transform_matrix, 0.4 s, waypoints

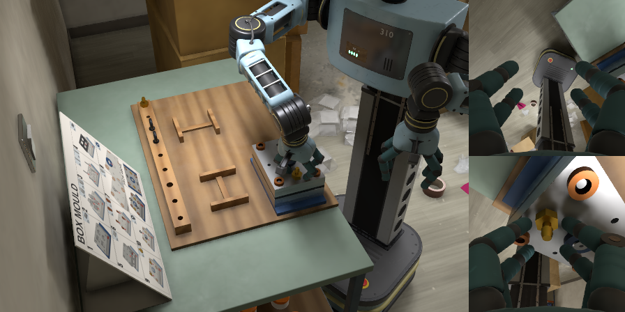R 435 22 112, -30 -7 -95, 22 -97 0, 31, tips 18 -24 131, 19 24 131, -19 24 131, -19 -24 131. L 420 280 246, -1 0 -100, 39 -92 0, 61, tips 19 39 131, 19 -39 131, -19 -38 131, -19 38 131. Base. Camera 1219 568 1037, -52 -51 -68, -68 73 -4
right matrix: 0.927 0.222 -0.303 0.435 0.212 -0.975 -0.066 0.022 -0.310 -0.003 -0.951 0.112; gripper: 0.031; thumb: 0.018 -0.024 0.131; index: 0.019 0.024 0.131; middle: -0.019 0.024 0.131; ring: -0.019 -0.024 0.131
left matrix: 0.922 0.387 -0.007 0.420 0.387 -0.922 -0.003 0.280 -0.007 0.000 -1.000 0.246; gripper: 0.061; thumb: 0.019 0.039 0.131; index: 0.019 -0.039 0.131; middle: -0.019 -0.038 0.131; ring: -0.019 0.038 0.131
base: 0.000 0.000 0.000

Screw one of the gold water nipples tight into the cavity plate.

right matrix: 0.274 0.957 -0.096 0.446 0.910 -0.291 -0.295 0.009 -0.310 -0.006 -0.951 0.113; middle: -0.019 0.023 0.131
left matrix: 0.922 0.387 -0.007 0.420 0.387 -0.922 -0.002 0.280 -0.007 -0.001 -1.000 0.246
